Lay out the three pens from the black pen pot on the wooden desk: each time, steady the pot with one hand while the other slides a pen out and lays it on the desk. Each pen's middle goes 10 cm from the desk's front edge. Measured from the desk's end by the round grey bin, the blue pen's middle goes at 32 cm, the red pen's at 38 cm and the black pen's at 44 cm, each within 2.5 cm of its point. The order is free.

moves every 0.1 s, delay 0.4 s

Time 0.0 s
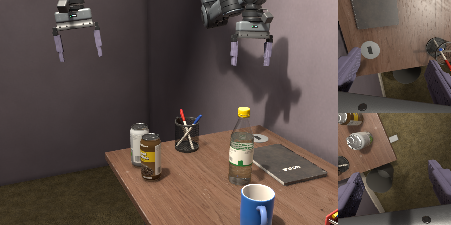C519 R438555517513599491402511481094e369469559 L563566545498599485400496492094e544535632

hold
B501497503
B502490511
B505481522
B507471534
B510462544
B513455553
B515449561
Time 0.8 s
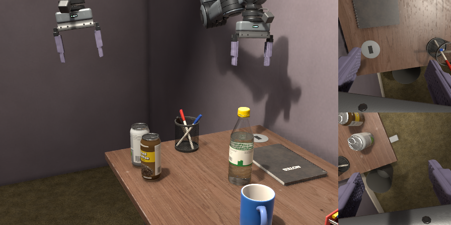C519 R440555515513599491403511478094e369469557 L564566545498599485401496490094e543535632

B517443567
B518439572
B519437575
B520436577
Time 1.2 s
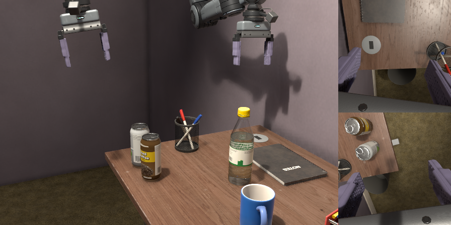C519 R447555501514599493407511465094e371469535 L566566549500599485403496476094e534535632

B520435577
B519437575
B518440571
B516444566
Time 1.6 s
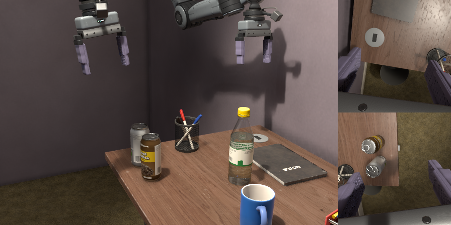C519 R464555482515599497417511445094e381469499 L568566555503599485411496455094e519535629

B515450559
B513457551
B510464543
B507473533
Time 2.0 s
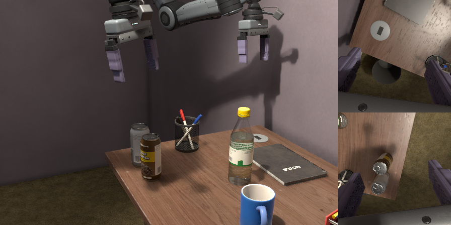C519 R484555466515599500432511428094e400469464 L570566561506599487423496436094e505535623

B504482521
B502492510
hold
hold
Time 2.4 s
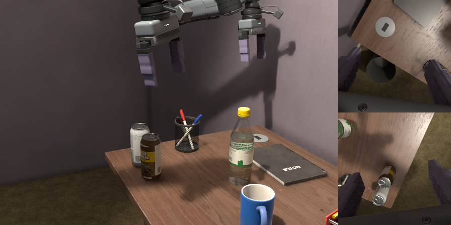C519 R499555459515599502443511418094e418469443 L570566565508599488434496425094e496535616

hold
hold
hold
R501502504501499499500 L499502500500502499500
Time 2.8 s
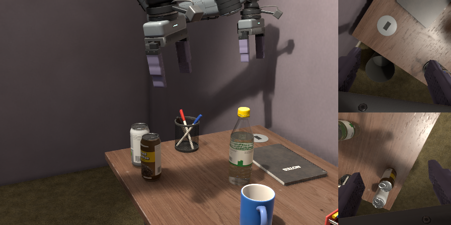C519 R502555458515599503445511417094e424469438 L570566567509599488436496423094e494535614

R501503506501498497500 L498503500500504498500
R500502505 Le492505500
L499500500
Le491505498
hold
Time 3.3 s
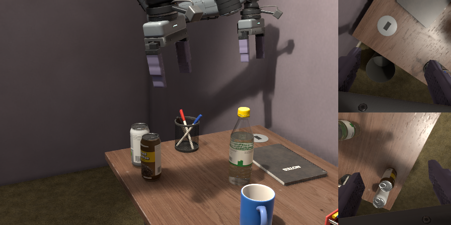C519 R503555459516599503446512417094e423469438 L570567567509599488435497424094e494535615

Le491505496
hold
Le492503495
R500500500500500500460
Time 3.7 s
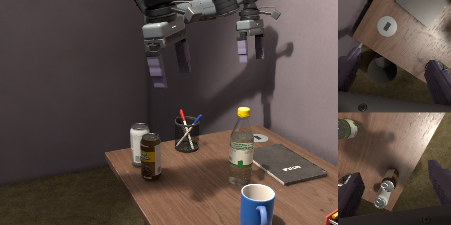C519 R503556460518598504447513416094e422469438 L569567567510599488433498426094e490537614

R501503506501498498460 L496505500499504498500
R503508516502495495460 L492510500499510495500
R504512525502494492500 L488515500499513492500
R505514528503493491500 L487517500499514489500
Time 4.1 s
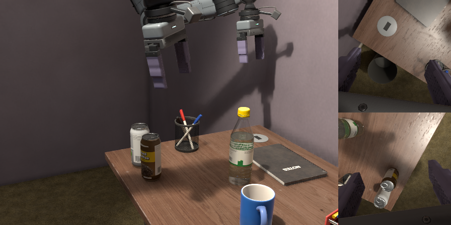C519 R503556460518598504447513416094e422469438 L569567567510599488433498426094e487538613

R505515529503493492460 L486519500498514488500
R505515529502493492460 L485520499498513488500
R506516529502493492466 L483522499498513489500
R506516529502493493500 L481524498498513490500e465511513
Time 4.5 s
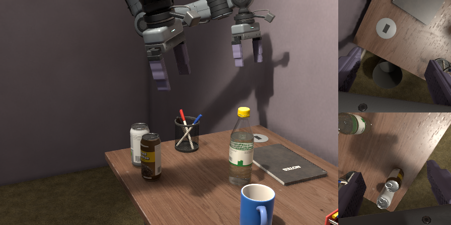C519 R504559466524597507453518414083e421471437 L566571566515598485425502434094e481542614

R506516528502493493500 L479526498497513491500e464509512
R507516529502494493500 L477527499496514492500
R506516529501494493500 L475529498496515493500
R506516529501493493500e509510504 L474529498495515494500
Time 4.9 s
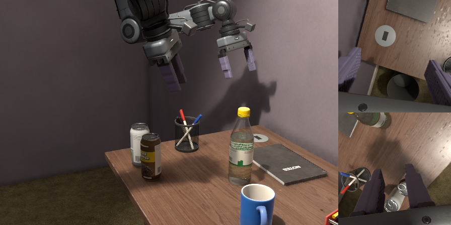C519 R506566479534593514466526410025e420476438 L560580566528593478414515451094e466548619

R506515528501493494500 L474529499495514496500
R505515528501494494500 L473529498495515499500e480499498
R504515529501494494500 L474526498494515501500e494500503
R504515529500494495500 L475524499494515504500e503500502
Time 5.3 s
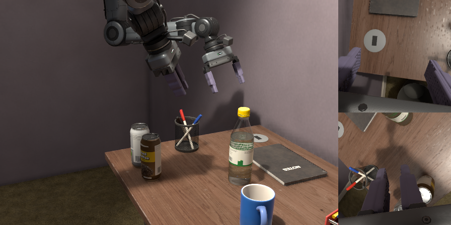C519 R509573492542589520478531408020e422482439 L550592565534588467408524469094e450551623

R504514530500493495500 L476522498494515506500e510500494
R504514530500493495500 L479519497494515508500e518500492
R504514529500494496500 L481516496493515509500e528500497
R505514529500494496500 L484512497493515510500e535499500
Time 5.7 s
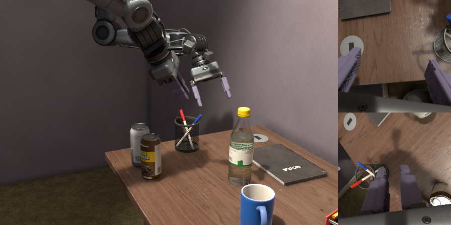C519 R511580505547584526490534406020e427487442 L538604564528584453404525489094e441551622

R505516529500494496500 L486510497493514511500
R505517527500494497500 L489507495493514510500
R506517524500493497500 L492505495493513509500
R508517521500493497500 L494503496493512507500
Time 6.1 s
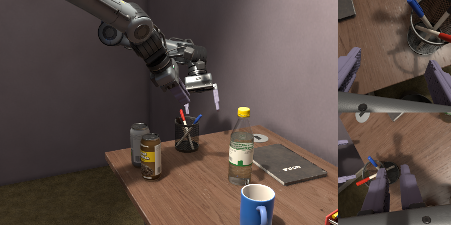C519 R512586518550581530501534406020e433494446 L528613563507580441402515509094e447551621

R508515517500494497500 L495501496493510505500e533494514
R507514512500494498500 L497500497495507504500e529494521
R506510508500495498500 L498501500497505503500
R505506504500497498500 L499501500498503502500e512497508
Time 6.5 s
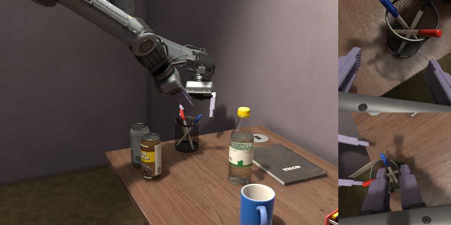C519 R515593530551579535513534407020e439501452 L523616561483572433404503528094e464549621

R502504502500498499500 L498500499498501501500
hold
hold
L500501498
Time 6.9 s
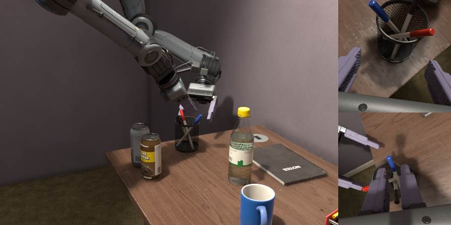C519 R518599536550577540522533408020e443505456 L521617560471566430408500539094e476546627

L497507492
L493513484
L490517478
L489518475
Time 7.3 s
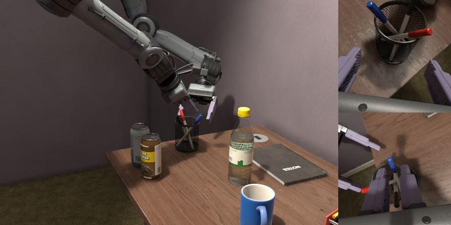C519 R519600536550576541524533409020e444506457 L521616560470564429408500540094e477546628

L490516478
L492514483
L495510488
L497505492
